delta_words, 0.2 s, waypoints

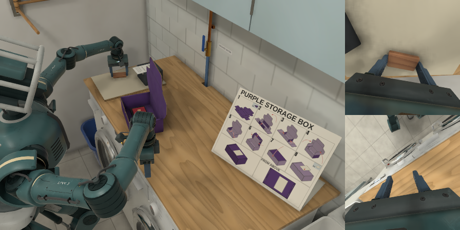R -90 843 789, 0 100 0, -13 0 99, 55. L -307 953 1621, -3 99 16, -99 0 -17, 74. Base. Camera 980, 0 61 79, 100 0 0

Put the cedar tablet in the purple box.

L up 3 tipaway 0 close 4
